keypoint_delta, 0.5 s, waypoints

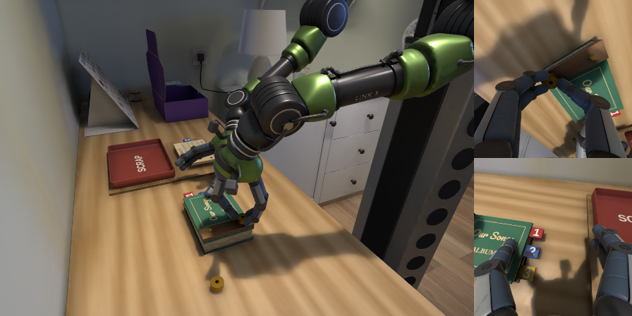R -98 371 588, -70 56 -45, -59 -9 80, 119, tips 0 -69 145, 12 68 147, -12 68 147. L 14 364 437, 7 100 -2, -97 8 24, 11, tips 0 14 143, 12 -15 146, -12 -14 145. Base. Camera 423, 1 47 88, 100 -2 0

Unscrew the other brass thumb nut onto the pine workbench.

R502508500497509510501497500t500502501i500500500m500500500 L504497507500500515486498461t500506500i500494500m500495500 B500500500
